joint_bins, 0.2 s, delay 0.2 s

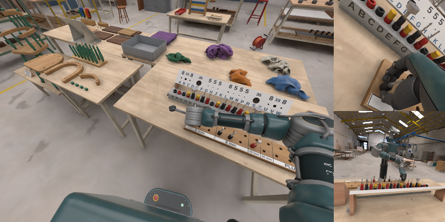R joints 76 33 -104 111 33 -81 103, 516 -42 41, 0 0 -100, 97 -22 0, 19, tips 15 29 124, 24 62 126, 7 64 125, -10 40 66, -21 39 60. Torso joints 742. Base. Camera 127 13 616, 59 13 -79, 22 -98 0

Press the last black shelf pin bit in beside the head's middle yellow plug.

128 128 128 128 128 128 128 41 128 127 128 128 130 128 128 127 128 128 128 128 128 128 128 128 128 128 128
